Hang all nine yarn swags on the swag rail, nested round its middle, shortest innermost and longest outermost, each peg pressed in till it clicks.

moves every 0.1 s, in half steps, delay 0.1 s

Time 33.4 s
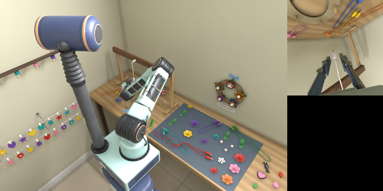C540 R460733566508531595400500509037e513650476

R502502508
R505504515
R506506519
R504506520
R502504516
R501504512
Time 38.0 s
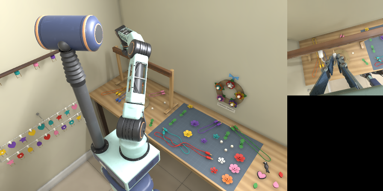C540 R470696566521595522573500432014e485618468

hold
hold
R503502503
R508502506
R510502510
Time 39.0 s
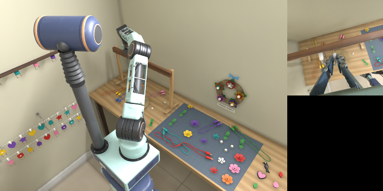C540 R472697567520596520573499432014e485621470

R519502520503500497500
hold
hold
R510502508
R502500500
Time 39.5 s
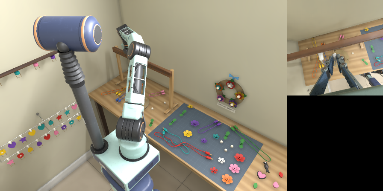C540 R472697567520596520573499431014e485621470

R500498498
R500496500
R503496503
R506498507
R510498510
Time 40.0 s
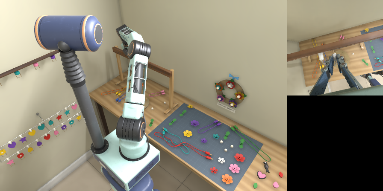C540 R472696567521596521573499431014e485620469

R511498512
R511500512
R511500512
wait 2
R505500505
R500500500
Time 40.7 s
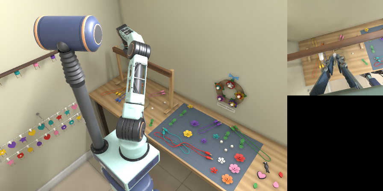C540 R472696567520596520573499431014e485620470

R500504498
R500508500
R503508503
R506504507
R508500510
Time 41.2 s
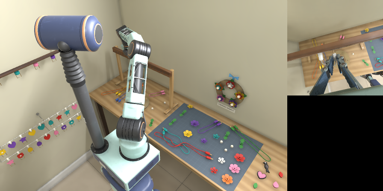C540 R472697567521595522573499431014e485620469

R511500512
R511502514
hold
hold
R505502505e507498496
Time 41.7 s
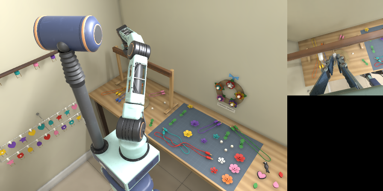C540 R472697567521596520573499431014e484621470

R500502500
R500498498
R500496500
hold
hold
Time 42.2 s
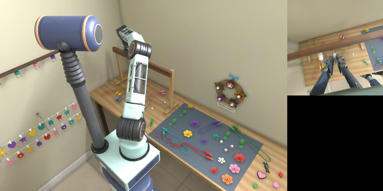C540 R472697567521595522573500431014e485620469

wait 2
R503500503
R505500505
R506500507502500500500
hold
R506500507
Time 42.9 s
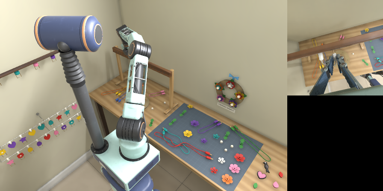C540 R472697567521595522573500431014e485620469

R508500506
R506500509
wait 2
R506500507
R506498507
R508498506
hold
R509500504
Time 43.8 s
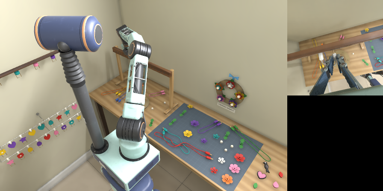C540 R472697567521595521573500431014e485620469

hold
R507502505
R508502506
hold
R508504506
R506504507
R506504509
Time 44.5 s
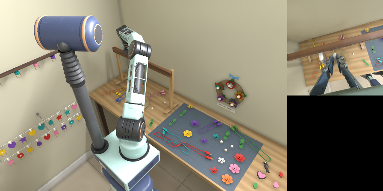C540 R472697567521595522573500431014e485620469

R504502509
hold
R504502509
R504498509
R504498507
R506496507
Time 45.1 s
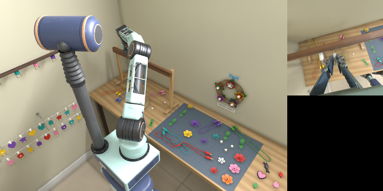C540 R472697567521595521573499431014e485621470

R505494505
R507494505
R509494504
R511496502
R513498501
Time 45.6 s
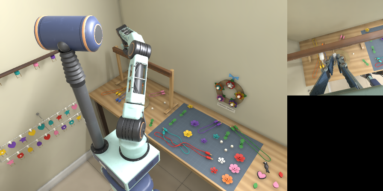C540 R472696567520595522573500432014e485620469

R515500501
R514502499
R515504501
hold
R510504506
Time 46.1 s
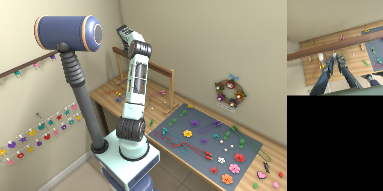C540 R473696567521595523573500432014e486619468

R510502506500502500500
R510502506502502502500
hold
R507502505
R508502506500500500500
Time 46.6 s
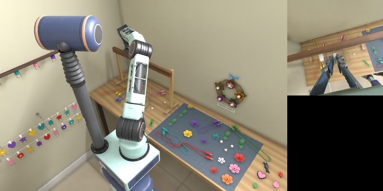C540 R473696568520595524573502432014e486619468

R508502506
R508500506
hold
R508500506
hold
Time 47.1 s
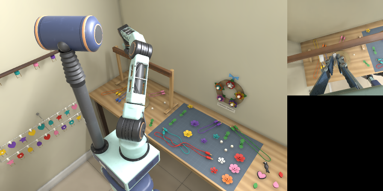C540 R474696568519595523573502432014e486620468

R508502506500500500500
R508502508
hold
R510502508
R510502508500500500500
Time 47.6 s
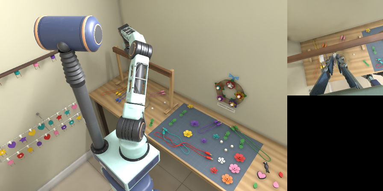C540 R474696568519596523573502432014e486620469

R500502502
hold
hold
hold
hold
